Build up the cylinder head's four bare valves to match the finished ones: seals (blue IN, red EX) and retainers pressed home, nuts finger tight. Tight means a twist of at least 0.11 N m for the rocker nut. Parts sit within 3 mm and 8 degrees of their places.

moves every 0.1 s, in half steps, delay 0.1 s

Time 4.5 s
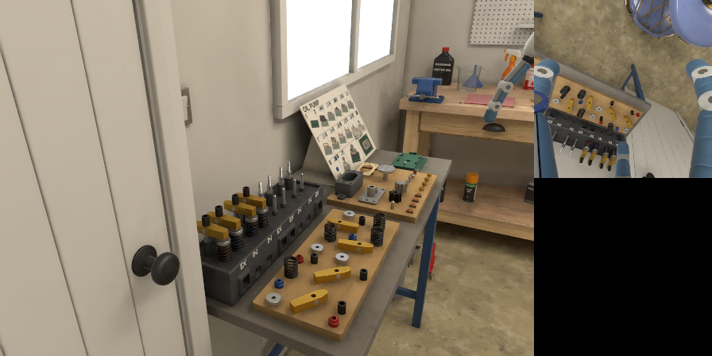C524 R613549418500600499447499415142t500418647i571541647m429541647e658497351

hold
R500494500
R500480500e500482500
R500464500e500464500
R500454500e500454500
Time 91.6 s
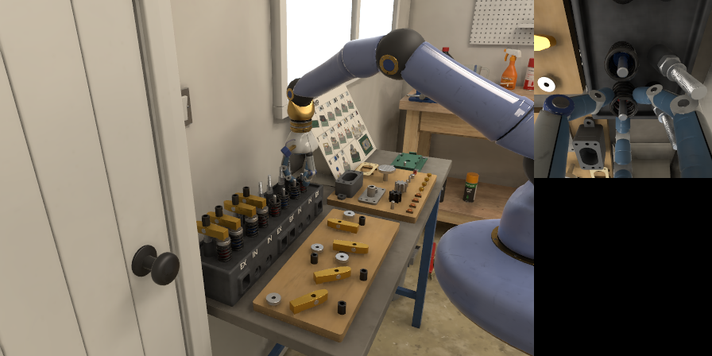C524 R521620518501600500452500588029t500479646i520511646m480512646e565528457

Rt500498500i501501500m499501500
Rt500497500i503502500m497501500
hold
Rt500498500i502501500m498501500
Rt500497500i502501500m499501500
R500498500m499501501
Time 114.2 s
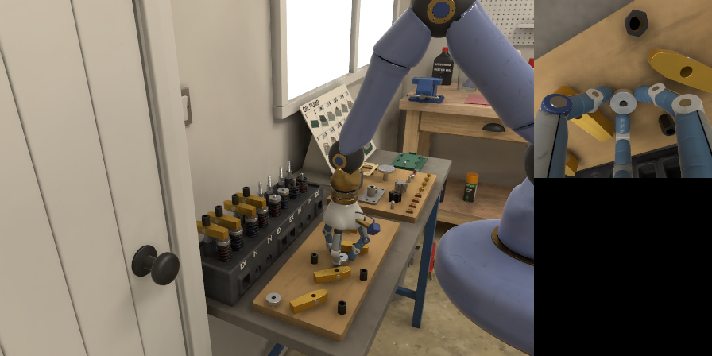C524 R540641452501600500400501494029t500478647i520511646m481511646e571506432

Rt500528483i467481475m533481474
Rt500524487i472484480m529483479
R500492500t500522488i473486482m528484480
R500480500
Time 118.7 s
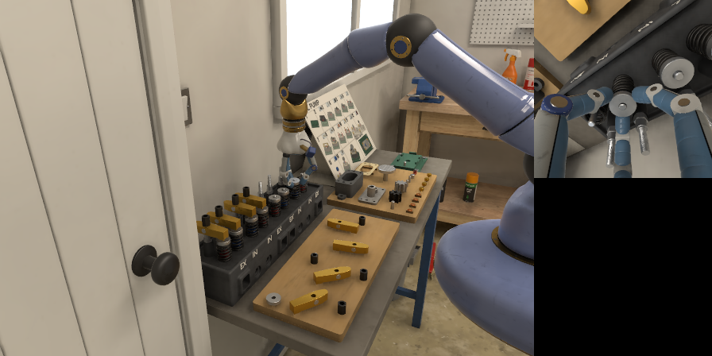C524 R516617508501600503401500511027t500478646i519509645m481511645e568521454

Rt500499499
hold
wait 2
R500498502m501500500
R500492502498502500500
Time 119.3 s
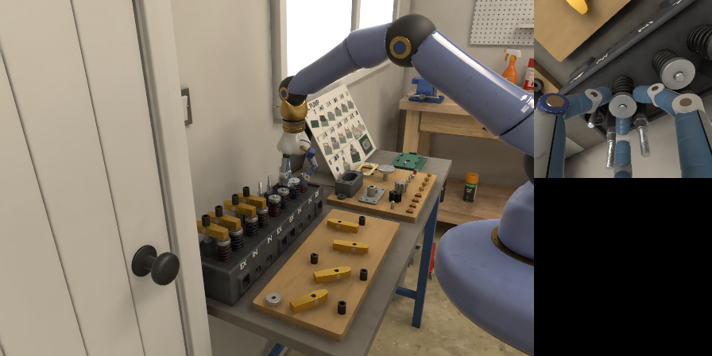C524 R516617508501600502401501511029t500477645i520510645m480511645e567521454

R500492502496502500500
hold
hold
R500500500
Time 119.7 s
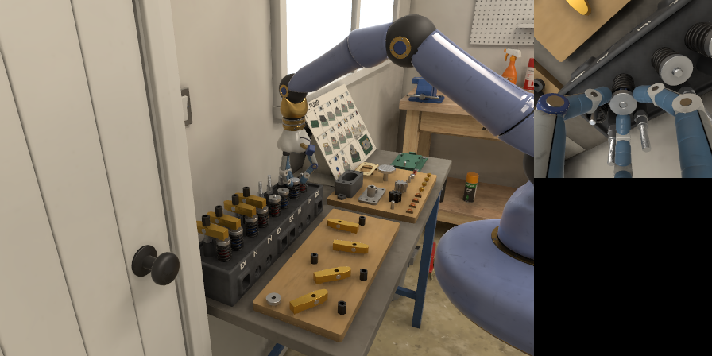C524 R516616508501600501401500512029t500477645i520510645m481511645e568521454

hold
Rt500500502i498500501m500499502
hold
Rt500501502m501499502
Rt500503499i495498498m505498498
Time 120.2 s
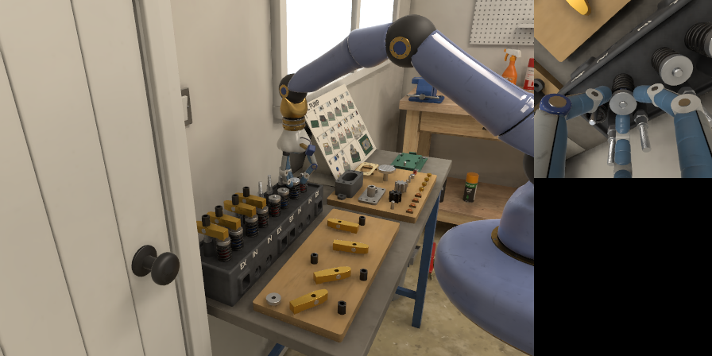C524 R516616508501600501401500512029t500477646i520511646m481511646e568521455

R500496500t500512495i484492492m515491492
R500492500t500512494i483491491m516491491
R500492500500486500500t500513494i483491491m516491491
R500496500500464500500t500514493i481490489m518490489
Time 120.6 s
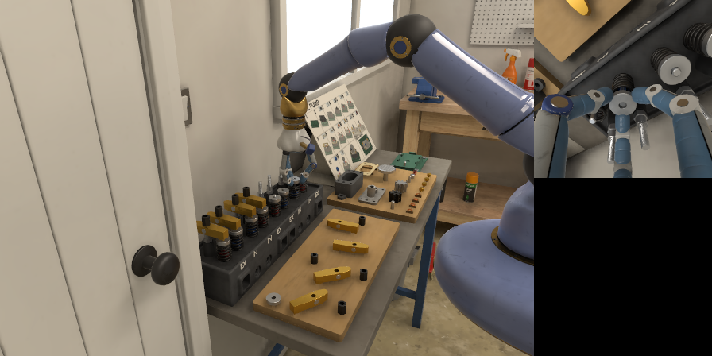C524 R515615508501600501400501508024t500479645i518509645m483510645e568521455

R500500500500460500500t500515493i480490489m520489488
R500504500500478500500t500517491i477488486m522487486
R500506500500506500500t500515492i479489487m521488487e491504493
R500506500500536500500t500514493i480490488m520489488
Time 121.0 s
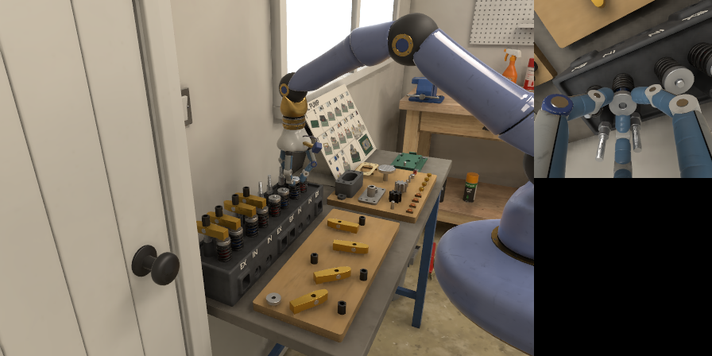C524 R515615508500600501400500491023t500480645i517509645m483510645e569521455

R500504500500554500500
R500502500500560500500t500517492i477489487m523487486
R500502500500532500500t500520490i474487483m526485482
R500502500500486500500t500522488i471485480m529483479
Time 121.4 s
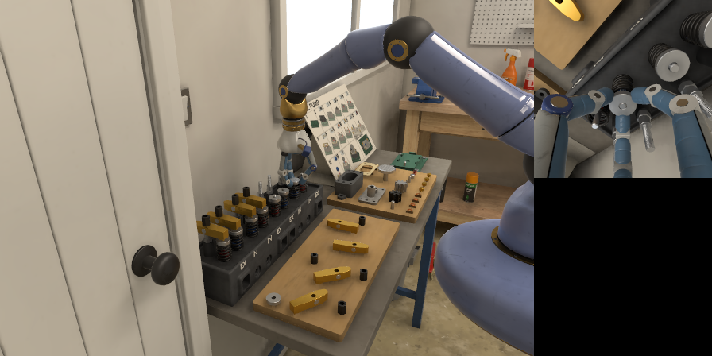C524 R515616508501600500404501527023t500480645i517509645m483510645e566522453

R500506500500466500500i472486481m528484480
R500514502500478500500t500516492i477489487m523487486
R500516502t500519490i475488484m525485483
Rt500521489i472486481m528484480
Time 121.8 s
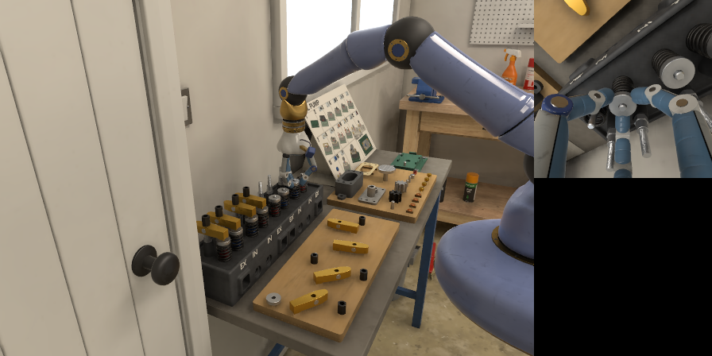C524 R516617508501600501401501511023t500480645i517509644m483510645e567522454

R500508502t500523487i470485479m531482477
R500500502i469484478
R500496502t500524486m531482476
R500496502
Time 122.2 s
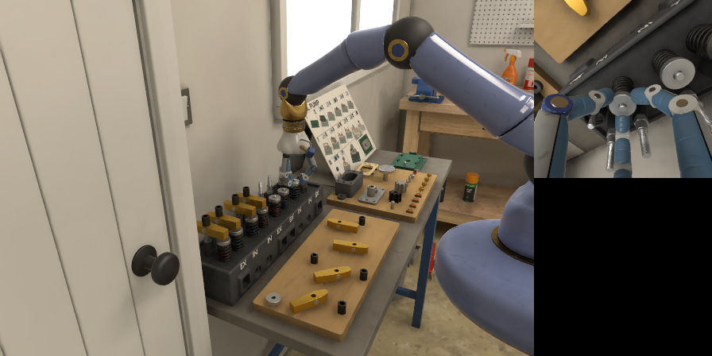C524 R516617508501600500401501511022t500480645i517509644m483509645e567522454

Ri469485478
hold
hold
Rt500512494i483492491m517490490
Rt500499500i499500500m501500500
Ri501500500m499500500
Rt500499500i501501500m499501500
R500498502t500499499i501501499m499501499
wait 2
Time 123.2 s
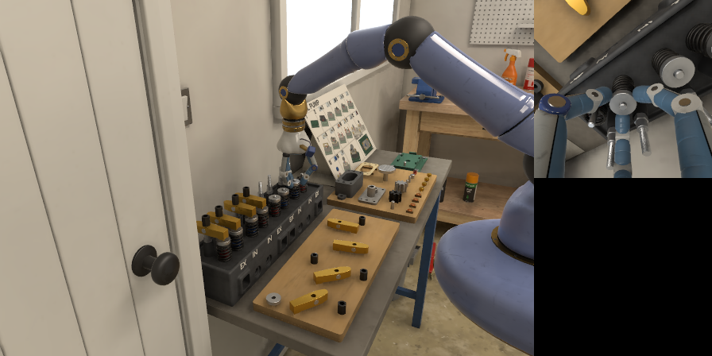C524 R515617508501600500401501511029t500477645i520510645m481511645e567522454

Rm499500500
R500492500
R500482500i498500500
R499466488
R494452464t500500501i500500501m498501501
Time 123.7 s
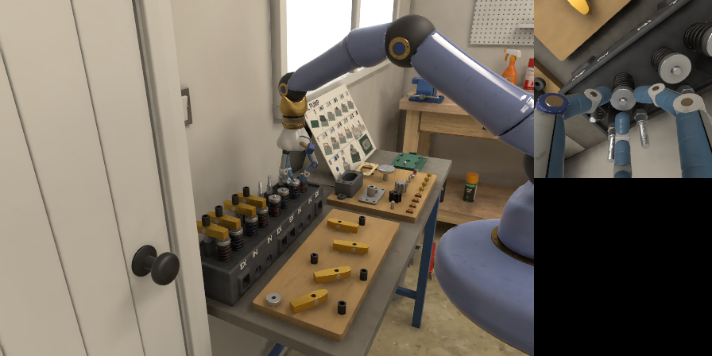C524 R515614508501600500401501511029t500477644i520511645m480511645e567521454

R489456437t500498501i502502501m497502501
R483476411t500497502i503502502
R482498399i503502501m498502501
R480512396t500498501
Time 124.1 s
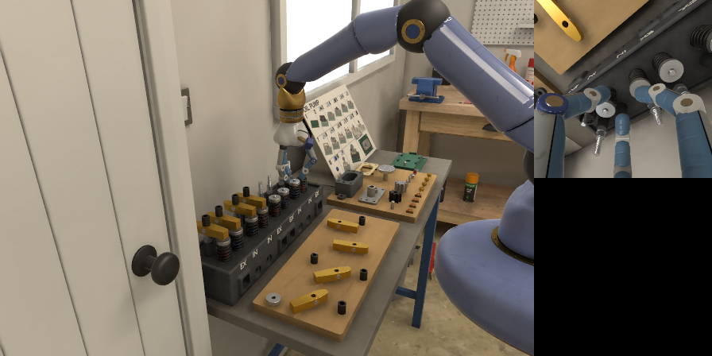C524 R513607494500600501401500512033t500475646i521512646m478512646e569514446

R479518394m499501501
R481520393i501501500
R482520395
R482522397
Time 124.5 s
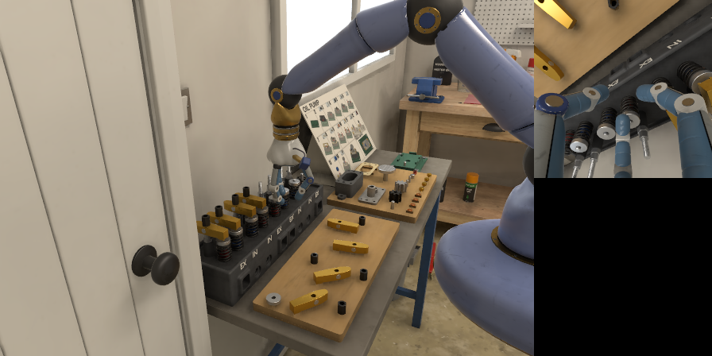C524 R509611471501600501401501512037t500474646i523513646m477513647e569509435

R482524395
R482522395
R482522397
R482522401498500500500e486506451
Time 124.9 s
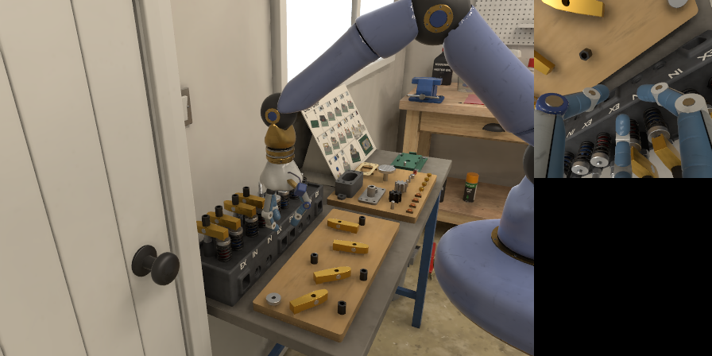C524 R504616449501600501401501512037t500474646i523513646m477513647e567508425

R483522405
R483524409
R486526417
R487526425
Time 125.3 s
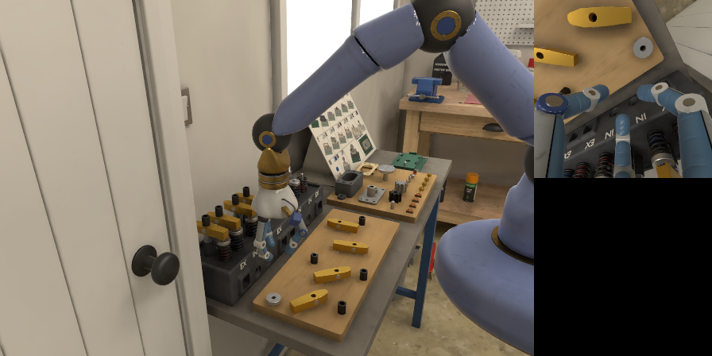C524 R501621429501600501401501512037t500474646i523513646m477513647e564510415

R489524441
R494522462
R496514480
hold
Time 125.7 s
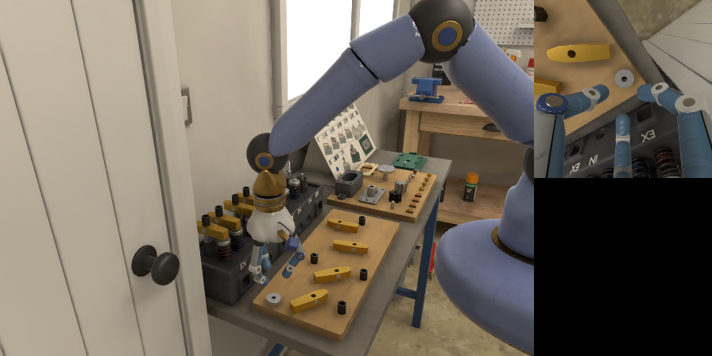C524 R499627418501600501401501512037t500474646i523513646m477513647e561513409

R500502500
hold
hold
R500506500
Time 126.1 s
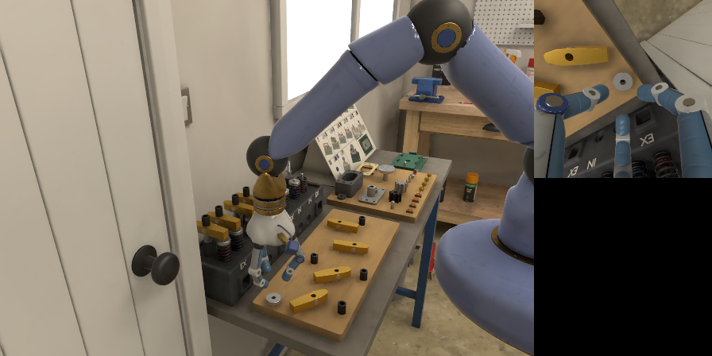C524 R499627418501600500401501512037t500474646i523513646m477513647e561513409

R500518500
R502534500500498500500
R502546500
R502548500
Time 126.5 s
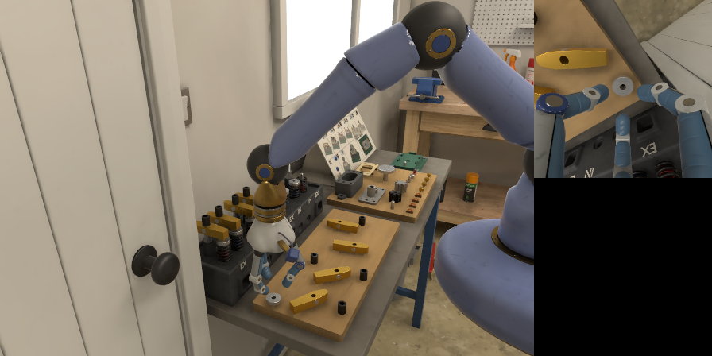C524 R499632418501600500401501511037t500474646i523513646m477513647e560515409

R500540500
R500530500
R500520500
R500510500
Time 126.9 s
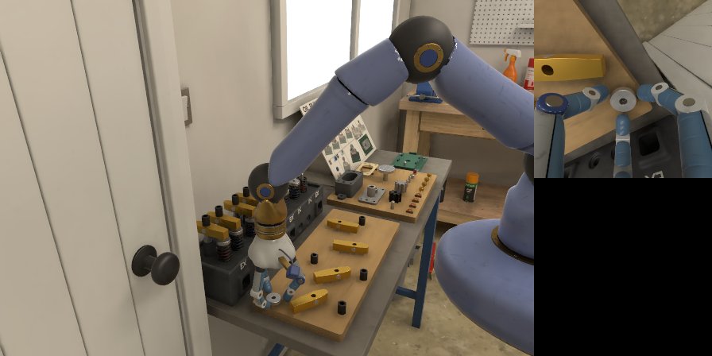C524 R499640418501600501401501511037t500474646i523513646m477513647e556520409

hold
hold
Rt500504500i496498500m504498500
hold
Rt500504500
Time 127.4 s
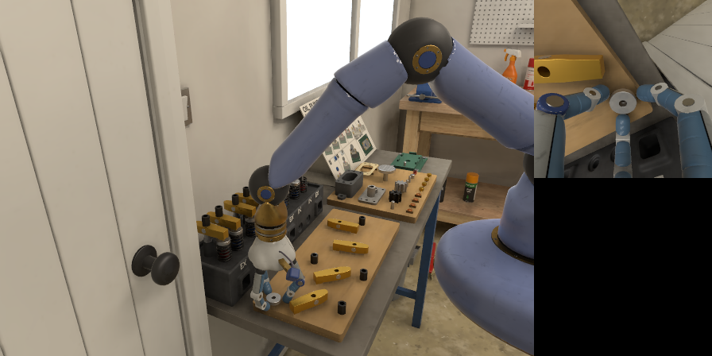C524 R499641418501600501401501511032t500476646i521512646m479512646e555521409

Rt500501500i499499500m501499500
Rt500504498i494496497m506497497
Rt500505498i493496497m506496497
Rt500504498i494496497
Rt500504499i492495497m505497498
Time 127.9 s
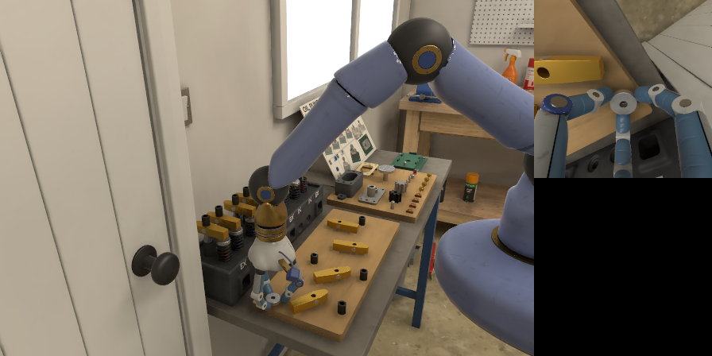C524 R499641418501600500401501511027t500479645i520512646m482510645e555521409

R502494502t500505499i491494497m506496498
R502482502t500506498i490494496m507496497
R504464516500504500500t500507497m508495496
R508448537500510500500t500508496i490494495m510495495
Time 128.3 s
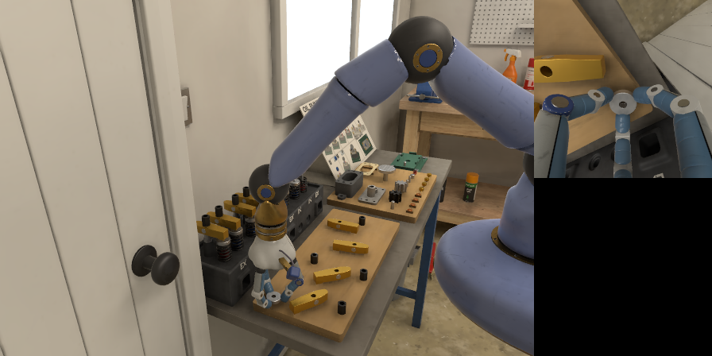C524 R499639418501600500401501511025t500479646i518511646m482510645e556520409

R513444563500516500500t500508496i489493494m511494495
R518448584500520500500t500509496i488493494m512494494
R519456596502524500500t500510496i487492493m513493494
R522464602502526498500i486492493m514492493
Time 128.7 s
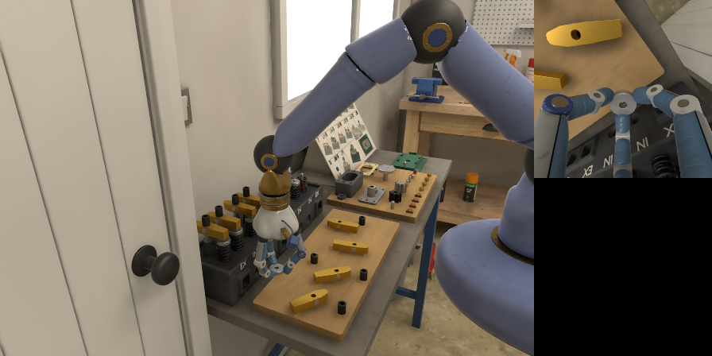C524 R502628430500600500402500521025t500480645i518511646m483510645e561513415

R524468602500526498500t500511495i485492492m515492492
R524468604500524500500t500512495i484491492m516491492
R522468604500524500500t500513494i483491491m517491491
R522470604500526500500i482490490m518490490e506500534
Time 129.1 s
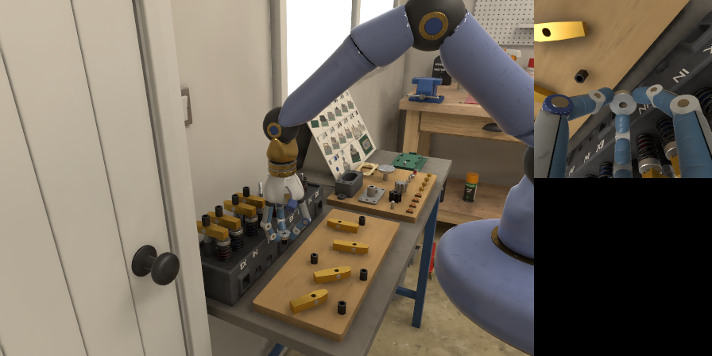C524 R507621452501600500408501539024t500480645i518510645m483510645e565510424

R522472604500526500500t500514493i481490489m519489489e504504534
R522470604502526500500
R524470604502526500500
R524470604502526500500
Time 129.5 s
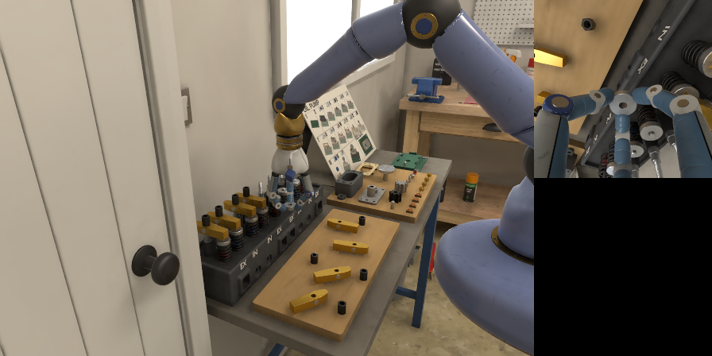C524 R511615474501600500417501556024t500480645i517510645m483509645e567510432

R522472600500524500500t500515493m520489489
R522474598500524500500
R521478596500524500500
R521484590502522500500
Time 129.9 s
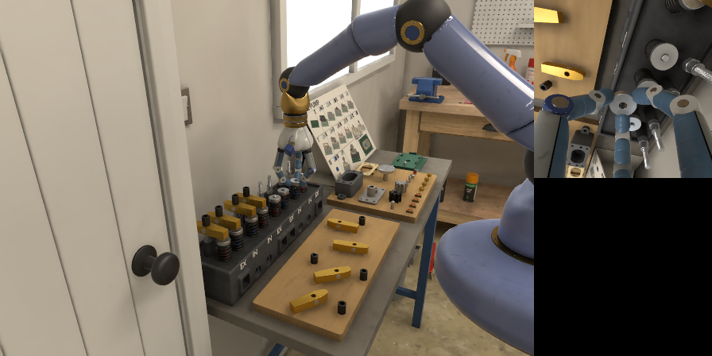C524 R517608498501600500431501572023t500480645i517510645m483509645e567515444

R518490584502520500500
R517498577500520500500
R513508561500516500500t500516492i479489488m521488487
R508518537502510502500t500515493i481490490m520489489
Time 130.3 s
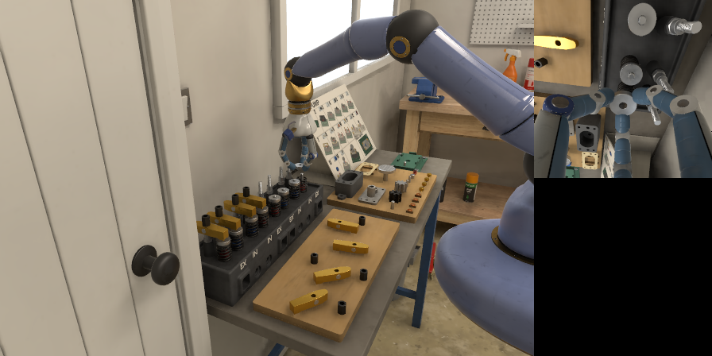C524 R520606513501600499441501581023t500481645i517510645m483510645e567520452

R504516516502504502500
R502508504
hold
hold
